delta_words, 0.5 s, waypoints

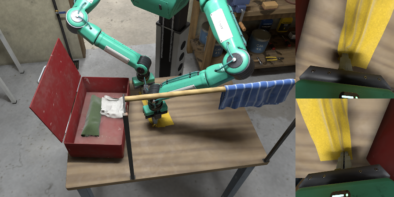R -26 1077 939, 0 100 0, -95 0 -33, 2. L 33 1077 748, 0 100 -1, 95 0 32, 0. Base. Camera 1091, 0 77 64, 100 0 0

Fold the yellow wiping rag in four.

R down 2 cw 1 open 5 L down 2 tipaway 0 open 1 B500500499
